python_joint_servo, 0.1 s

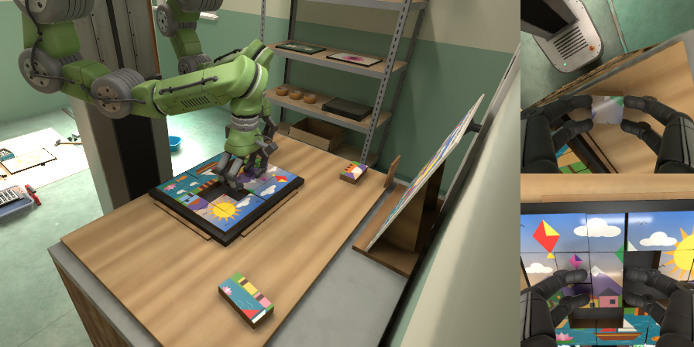R joints -24 -19 84 45 126 141 -120, 457 -30 886, 0 0 -100, 0 -100 0, 48, tips 18 -32 130, 18 32 130, -18 32 130, -18 -32 130. L joints -8 -55 78 92 65 -154 -47, 333 163 876, 0 0 -100, 50 87 0, 38, tips 18 27 130, 18 -26 130, -18 -26 130, -18 27 130. Torso joints 683. Base. Camera 858 -512 1323, -49 68 -55, 79 61 5
right.servo_j([-0.418, -0.338, 1.464, 0.783, 2.192, 2.456, -2.102])
right.gripper.move(0.048)
right.move_thumb(0.018, -0.032, 0.130)
right.move_index(0.018, 0.032, 0.130)
right.move_middle(-0.018, 0.032, 0.130)
right.move_ring(-0.018, -0.032, 0.130)
left.servo_j([-0.137, -0.955, 1.363, 1.600, 1.135, -2.682, -0.819])
left.gripper.move(0.038)
left.move_thumb(0.018, 0.027, 0.130)
left.move_index(0.018, -0.026, 0.130)
left.move_middle(-0.018, -0.026, 0.130)
left.move_ring(-0.018, 0.027, 0.130)
torso.move(0.683)
base.move(0.000, 0.000, 0.000)

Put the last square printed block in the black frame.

right.servo_j([-0.403, -0.332, 1.492, 0.759, 2.175, 2.478, -2.134])
right.move_thumb(0.018, -0.031, 0.130)
left.servo_j([-0.148, -0.989, 1.501, 1.516, 1.189, -2.743, -0.770])
left.gripper.move(0.023)
left.move_thumb(0.018, 0.024, 0.129)
left.move_index(0.018, -0.023, 0.129)
left.move_middle(-0.018, -0.021, 0.128)
left.move_ring(-0.018, 0.022, 0.128)
